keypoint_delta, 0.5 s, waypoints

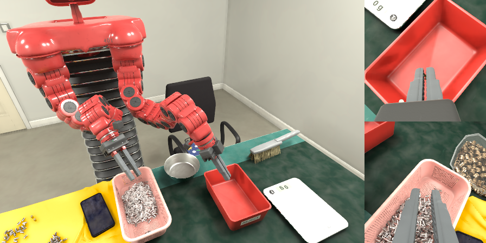R -178 507 492, 56 65 -52, -62 -10 -78, 16. L 130 557 523, 48 85 -22, -41 0 -91, 3. Camera 668, -2 53 85, 100 4 0

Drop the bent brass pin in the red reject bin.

L498500499496501495500501504
